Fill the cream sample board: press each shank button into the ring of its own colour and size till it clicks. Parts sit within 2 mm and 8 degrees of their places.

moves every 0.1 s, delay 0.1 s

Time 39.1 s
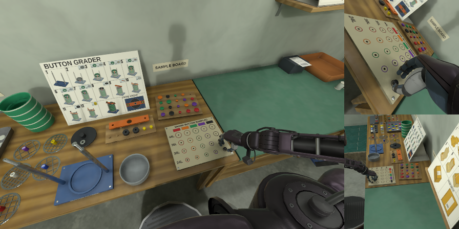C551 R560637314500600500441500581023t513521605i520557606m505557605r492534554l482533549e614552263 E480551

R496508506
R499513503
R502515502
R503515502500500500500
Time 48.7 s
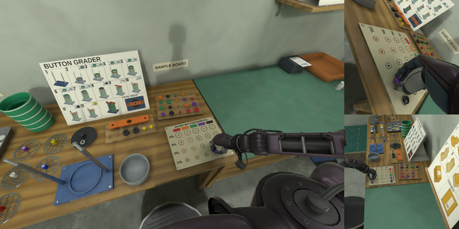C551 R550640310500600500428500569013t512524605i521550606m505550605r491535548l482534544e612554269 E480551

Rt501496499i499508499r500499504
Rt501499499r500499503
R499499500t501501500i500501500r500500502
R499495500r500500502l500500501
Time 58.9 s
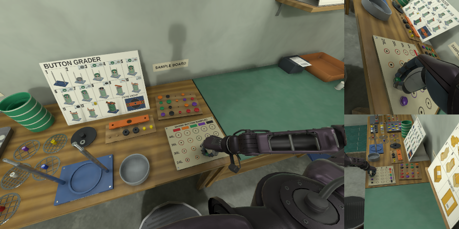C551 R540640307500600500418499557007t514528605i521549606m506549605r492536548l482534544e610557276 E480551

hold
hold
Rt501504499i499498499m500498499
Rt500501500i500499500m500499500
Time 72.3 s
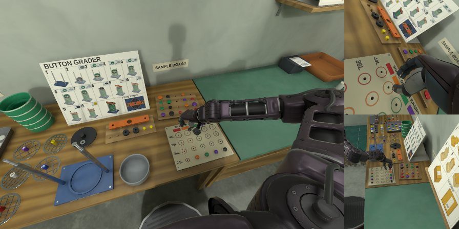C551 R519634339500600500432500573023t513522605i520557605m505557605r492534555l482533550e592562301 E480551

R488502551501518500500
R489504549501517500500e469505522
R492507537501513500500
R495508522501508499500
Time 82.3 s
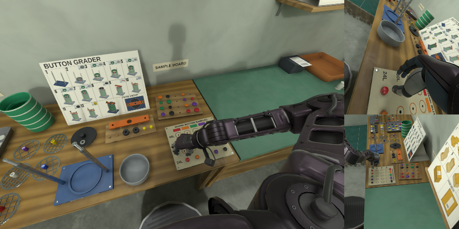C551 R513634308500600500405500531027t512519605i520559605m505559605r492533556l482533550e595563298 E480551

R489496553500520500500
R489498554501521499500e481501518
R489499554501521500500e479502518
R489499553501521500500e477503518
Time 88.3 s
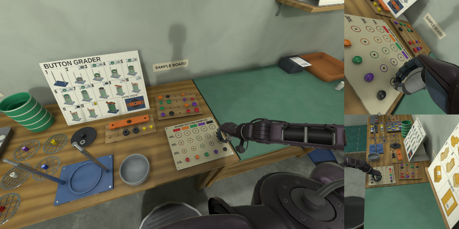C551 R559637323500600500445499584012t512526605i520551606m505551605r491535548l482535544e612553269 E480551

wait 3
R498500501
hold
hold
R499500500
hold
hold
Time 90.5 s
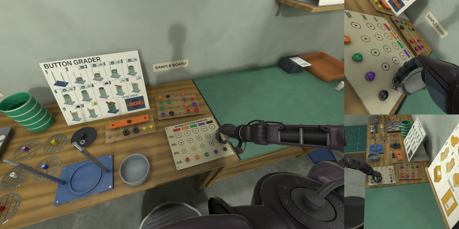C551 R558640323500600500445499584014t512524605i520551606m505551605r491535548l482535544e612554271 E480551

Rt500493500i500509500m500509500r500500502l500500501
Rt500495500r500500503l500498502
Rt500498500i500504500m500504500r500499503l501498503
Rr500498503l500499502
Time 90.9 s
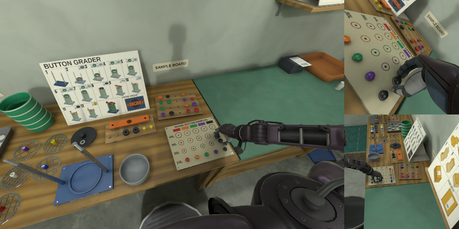C551 R558640323500600500445499584028t512519605i520560606m506559605r491535550l482534545e612554271 E480551

Rr500498503l500500502
hold
R499497499r500500502
R499492499l500500501
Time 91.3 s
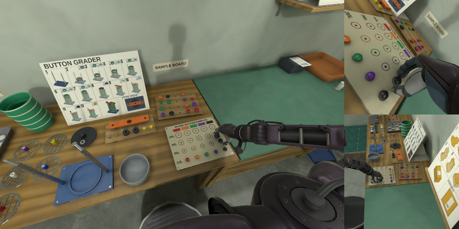C551 R558640323500600500445499584027t512519605i520560606m506559605r491533553l482533547e612554271 E480551

R497490504l500500501
R493492512r500501501l500500501
R491498514l501500501
R493503511r500501501l501500501
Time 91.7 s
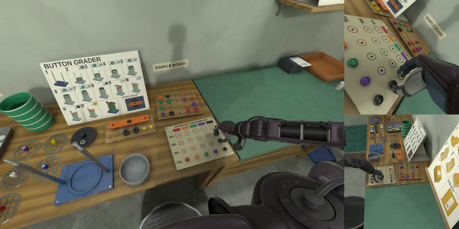C551 R557637326500600501445499584027t512519605i520560606m506559605r492533554l481533548e611554271 E480551

R497508506r500500501
R500513503l500500501
R501515501
R502515501
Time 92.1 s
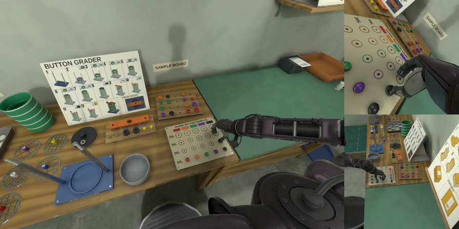C551 R556639329500600501445499584029t512518604i520560606m506559605r492534555l482533549e611555276 E480551

R502508502t502502500
R501496502
R500490501t503501501
R499489500t502501501
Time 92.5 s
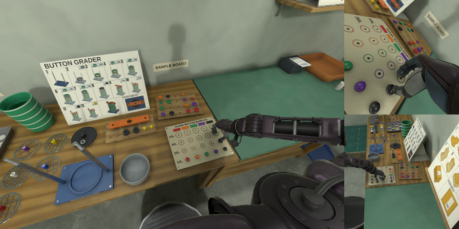C551 R556637328500600499445501584027t513520604i520560606m506559605r492534556l482533550e610554273 E480551

R498493498501500500500t500500501
Rt500499500
hold
R499500502
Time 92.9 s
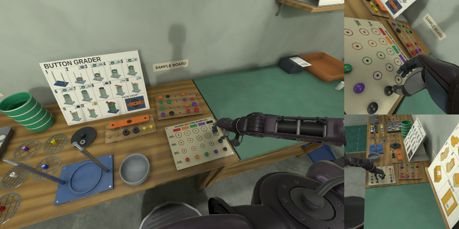C551 R556636328500600500445500584027t513520605i520560606m506559605r492534556l482533550e611554273 E480551

R494497510500502500500
R488495519500505500500
R481494531500507500500
R476495541500509500500
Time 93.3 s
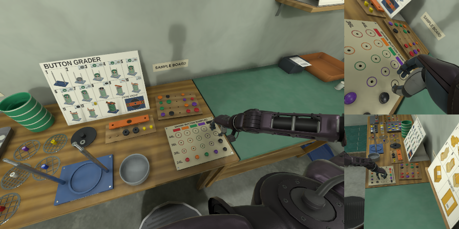C551 R552634335500600500450500586027t513519605i520560606m506559605r492534556l482533550e609556278 E480551

R473496546500510500500e477511541
R472498547500511500500
R473498546501511500500
R473500545501511500500
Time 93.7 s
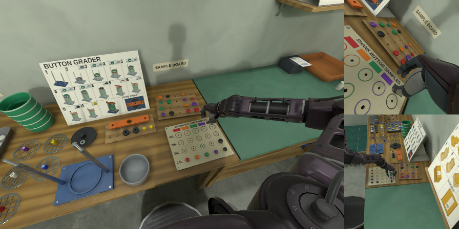C551 R542633352500600499462500593027t513519605i520560606m506559605r492534556l482533550e599560294 E480551

R473499545501511500500
R472499546500511499500
R473499546500511499500
R473500545501511500500e458505530
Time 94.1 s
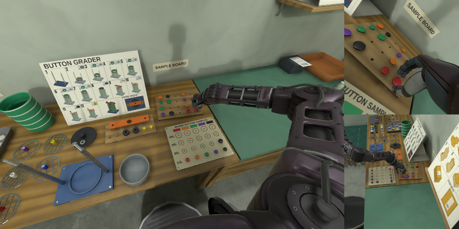C551 R532633371500600499476501597027t513519605i520560606m506559605r492534556l482533550e585564307 E480551

R473502545501511500500
R474504543501510500500
R480507532501508500500
R488508519501505500500
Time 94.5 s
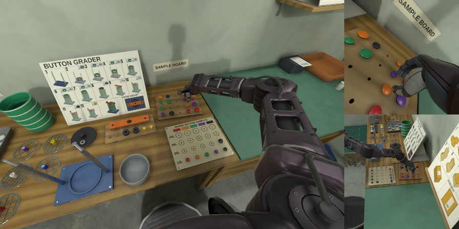C551 R523634386500600499489501599027t513519605i520560606m506559605r492534556l482533550e571566315 E480551

R496506508
hold
hold
hold
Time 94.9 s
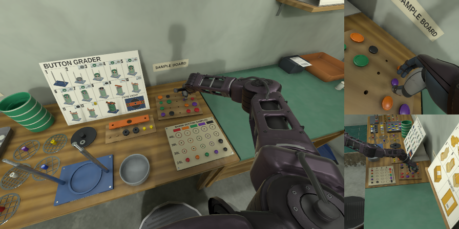C551 R521636389500600500492500600027t513519605i520560606m506559605r492534556l482533550e564568317 E480551

hold
hold
hold
R500499498
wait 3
R500506498t500505500i500494500m500495500
R500512498
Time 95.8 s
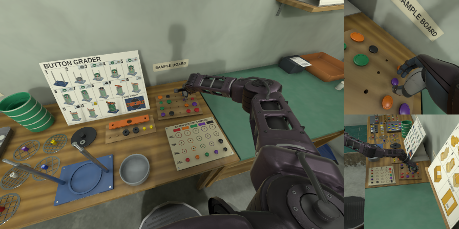C551 R521637389500600500492500600027t513519605i520560606m506559605r492534556l482533550e565568317 E480551

R500511498i500493500m500495500
Rt500504500i500493500m500495500
R500501499t499504500i500493500m500495500
Rt499504500i499492499m500495500
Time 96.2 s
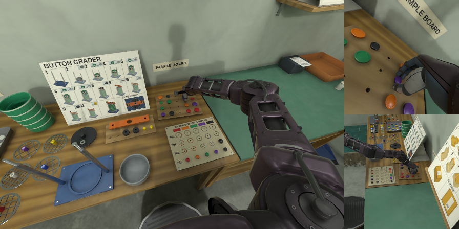C551 R521640389499600500492500600016t513524605i520553606m505554605r492534556l482533550e564570317 E480551

Rt500499500i499498499m500494500
Rt501506498i499495498m500498498
Rt502510497i499495498m500497498r500500498l500500498
R499498498t502511497m499499498
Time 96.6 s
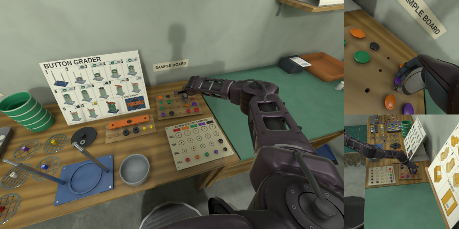C551 R522640389499600500492500600014t512523605i520550606m506550606r492534556l482533550e564570317 E480551

R499492498t501510498m499498499r500500497l501500498
R501487495500499499500m500497499l501501498
R503483489500498499500t501506499m500498500r500500498
R508484477500494500500r500500498l500500498
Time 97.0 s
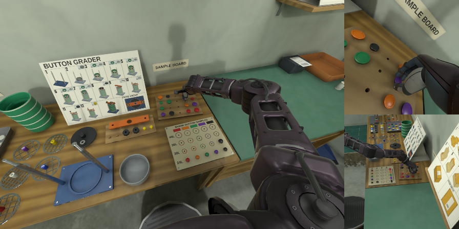C551 R522637388500600500491500600012t512525605i521550606m505551605r492534553l482534547e567568316 E480551

R514488462500490500500m500497499e540488483
R519493450500487500500t501507498r500501498l500500499e547488476
R521496444500485500500t501508498e548489471
R521498444499485500500t501509498l500501499
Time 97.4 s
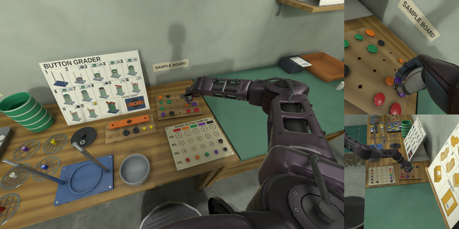C551 R527633373501600501478499597013t512525605i521550606m505551605r492534551l482534545e583564308 E480551

R520500444499485500500r500501499
R520500444499485500500r500501498
R520500445499485501500m500497498l500500499
R521500445499485500500
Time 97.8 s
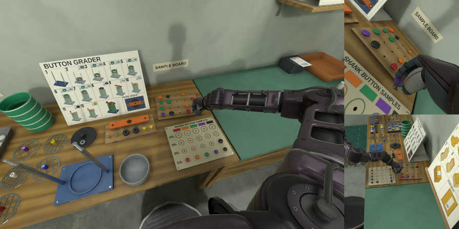C551 R535633352500600501459500591012t512525605i521550606m505551605r492535549l482535545e598561295 E480551

R521500445499485500500
R521503444499485500500
R520508445500486500500
R517511453500488500500
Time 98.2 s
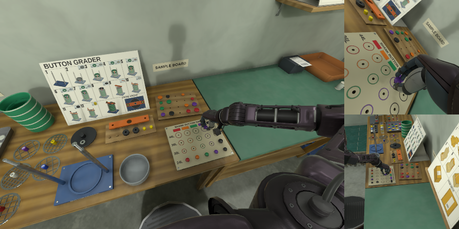C551 R543633334500600500443500582012t512525605i521550606m506551605r492535548l482534544e606558283 E480551

R511511468499492500500
R505508484499495500500t502508498m500497500
R501505494t502507498i499496499m500498500r500500501
Rl501500501
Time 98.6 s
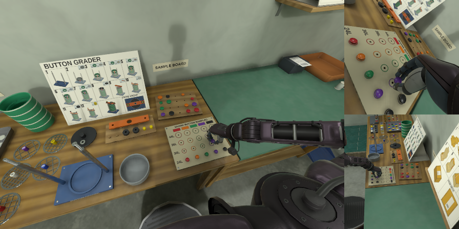C551 R548637320500600500434500575012t512525605i521550606m506551605r492535548l482534544e610555274 E480551

Rt501507498
Ri499495499
hold
hold
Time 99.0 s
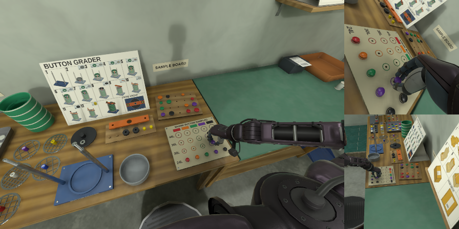C551 R548637320500600500433500574013t513525605i521551606m506551606r492535549l482534545e611555274 E480551

R498500501
hold
R498500501
hold
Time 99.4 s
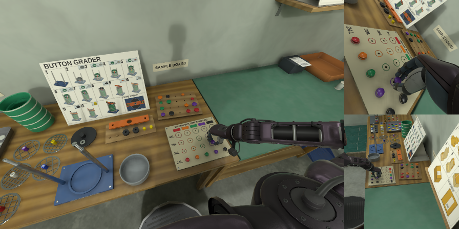C551 R548637320500600500433500574013t513525605i521550606m506551606r492535549l482534545e610555274 E480551

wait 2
R499501500
R498503501
R498505500
R499505500
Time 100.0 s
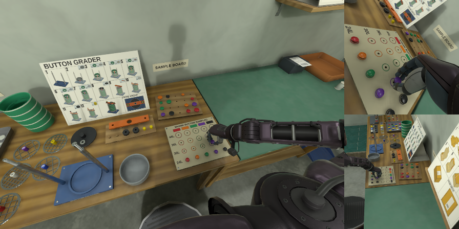C551 R548638320500600500433500574013t513525605i521550606m506551606r492535549l482534545e610555275 E480551

R499505500
R499505500
R499504499
Rt500507498
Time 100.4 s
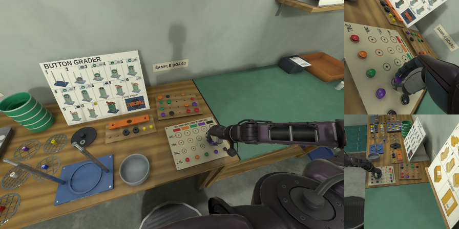C551 R547640321500600500433500574013t513525605i521550606m506551605r492535549l482534545e610556276 E480551

Rr500500501
R499500500
hold
Rt500504499i499498499m500499499
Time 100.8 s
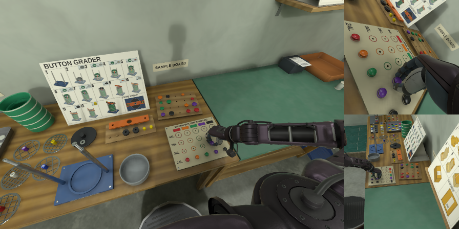C551 R547640320500600500433500574013t512525604i521550606m506551605r492535550l482534545e610556276 E480551

Rt501500500i500501500m500500501r500500499
Rt500498500i500502500m500502500
Rt500496500i500504500m500504500
Rt500493500i500511499m500509499r500500501l500500501
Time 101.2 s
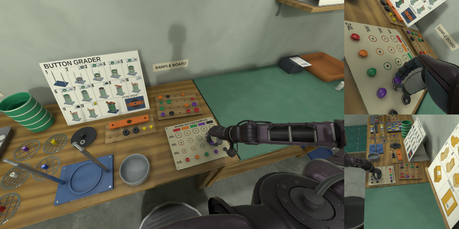C551 R547640320500600500433500574015t513523605i521551606m506551606r492535550l482534545e610556276 E480551

Ri499509499m500507500l500500502
Rt500499500i499505499
Rr500500502
R499497500i500499500l500500501
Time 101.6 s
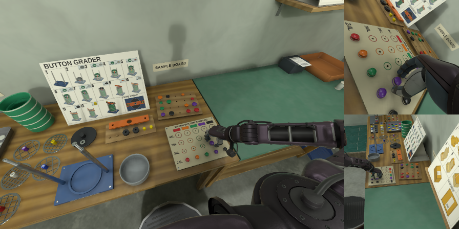C551 R547640320500600500433500574029t513518605i520560605m506559605r492535551l482534546e610556276 E480551

R499492500l500500501
R497490503r499500502l500500501
R492492509l500500501
R489497512
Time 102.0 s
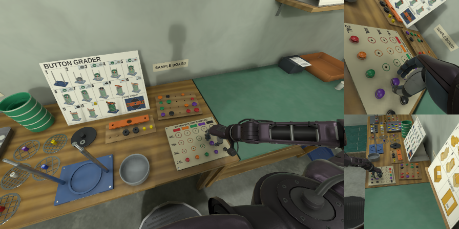C551 R547637321500600500433500575027t513520605i520559605m506559606r492535553l482534548e610556276 E480551

R491502510r500500501l500499501
R496508506
R500514503
R502515502r500499501l500500501
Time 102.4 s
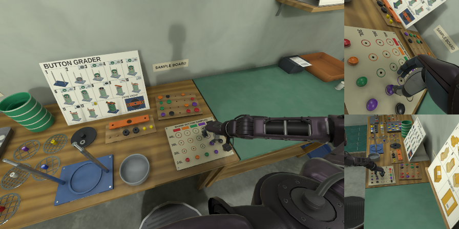C551 R544638325500600500433500574028t513518605i520559605m506559606r491535554l482534549e608558280 E480551

hold
R502508502l501500501
R501496501t501501501r500499501
R500490501l501499500
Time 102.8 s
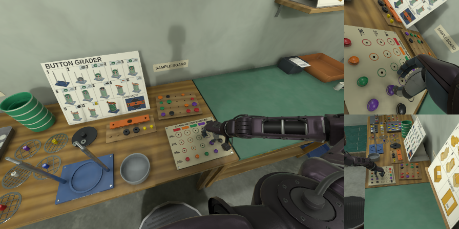C551 R545639325501600499433501574027t512520604i520559605m506559606r491534555l482534550e608558281 E480551

R498489500l500499500
hold
hold
hold
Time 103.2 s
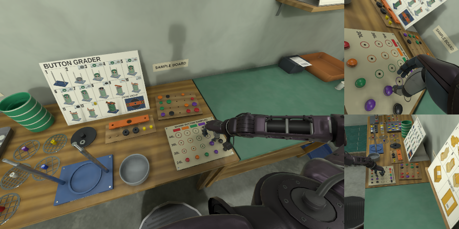C551 R544636325500600500433500574026t512520605i520559605m506559606r491533556l482533550e609557278 E480551

R492498508500502500500
R484495516500504500500
R473494527500506500500
R465495533500507500500e477508538
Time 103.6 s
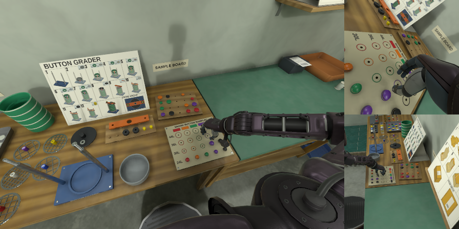C551 R542635328500600500435500576026t512520605i520559605m506559606r491533556l482533550e607558281 E480551

R461496538500508500500
R461497539501508500500
R462500538500508500500
R461500538501508500500
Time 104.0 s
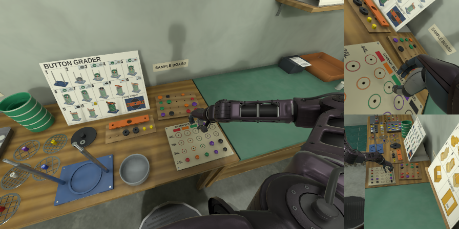C551 R528633341500600499443500582026t512520605i520559605m506559606r491533556l482533550e597561296 E480551

R461499538501509500500
R461499538501509500500e458506531
R461499538501509500500
R462499538501508500500
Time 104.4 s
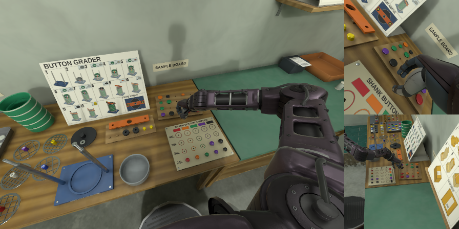C551 R513633356500600500453500588026t512520605i520559605m506559606r491533556l482533550e582565309 E480551

R462499537500508500500
R462500537500508500500
R461502538501509500500
R464504536501508499500e444507512
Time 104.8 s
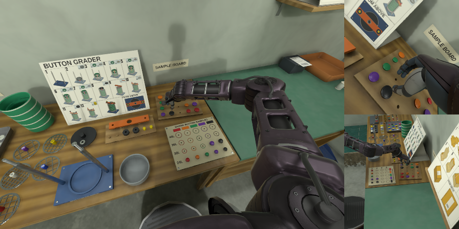C551 R497633373500600499464501593026t512520605i520559605m506559606r491533556l482533550e558568320 E480551

R473507526501506499500e455506507
R483507515501503500500
R493506506
R498502502501501500500
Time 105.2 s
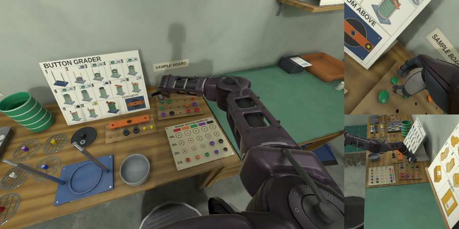C551 R487636383500600499471501596026t512520605i520559605m506559606r491533556l482533550e545570321 E480551

hold
hold
hold
hold
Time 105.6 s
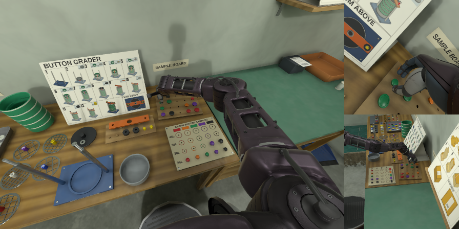C551 R487636383500600500472500596026t512520605i520559605m506559606r491533556l482533550e544570321 E480551

hold
R501499498
hold
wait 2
R500506498t500506500i500495500m500494500
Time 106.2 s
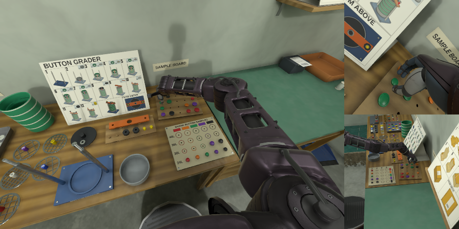C551 R487636383500600500472500596026t512520605i520559605m506559606r491533556l482533550e545570321 E480551

R500513498
R500512498i500495500m500494500
R499505499t500505500i500495500m500494500
Rt500505500i500495500m500494500
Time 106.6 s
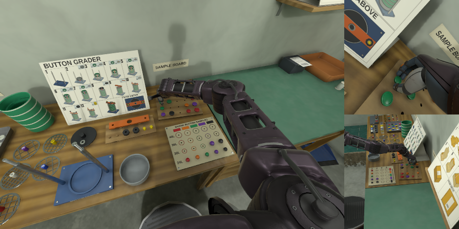C551 R488640383500600500472500596016t512525605i520554605m506553606r491533556l482533550e544572321 E480551

Rt500504500i500495500m500494500
Rt501504499i500499500m499498499
Rt501509497i499498499m499497498r500501499l500500499
Rt501511497i499497499m499497498r500500497l501500498
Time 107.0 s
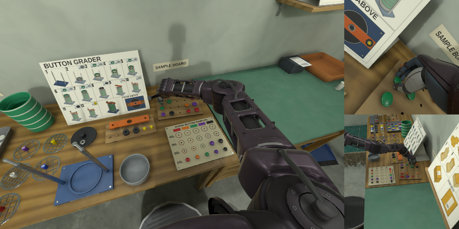C551 R487640383500600500472500596013t512525605i520552606m505550606r491533556l482533550e544572321 E480551

Rt501511497i499495498m500495498
R500498499l501501498
R500492499r500500498l501500498
R502487497500499500500r500500498
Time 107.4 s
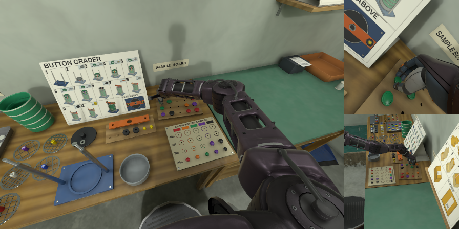C551 R488639383500600500472500596012t512526605i520551605m505550606r492533553l482533548e544572321 E480551

R505483491500498500500r500500498l500500498
R514485480500495500500
R523488468500492500500r500501498
R531492459500490500500e553488489
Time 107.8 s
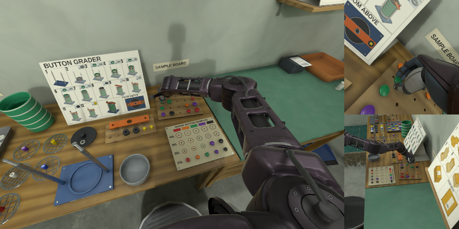C551 R493634376500600500466500594012t512526605i520551605m505550606r492533551l482533545e556568320 E480551

R534495454500489500500l500501499
R534498453500488500500
R534500453499488500500
R534501453499488500500r500501499l500501499
